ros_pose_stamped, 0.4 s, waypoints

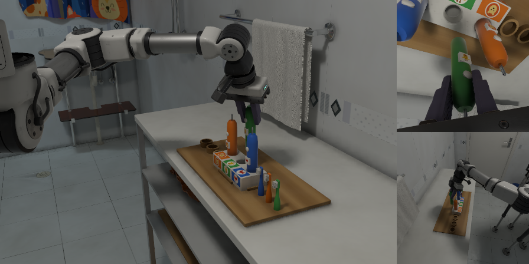R 802 -82 152, 39 9 -92, -23 97 0, 25. Camera 16 -715 507, 64 68 -36, 71 -70 -4
pose: {position: {x: 0.8016, y: -0.0819, z: 0.1517}, orientation: {x: -0.114, y: 0.973, z: 0.023, w: 0.201}}
gripper: {position: 0.0254}

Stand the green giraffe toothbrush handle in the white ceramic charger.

pose: {position: {x: 0.7604, y: -0.0879, z: 0.1441}, orientation: {x: -0.164, y: 0.966, z: 0.033, w: 0.196}}
gripper: {position: 0.0155}
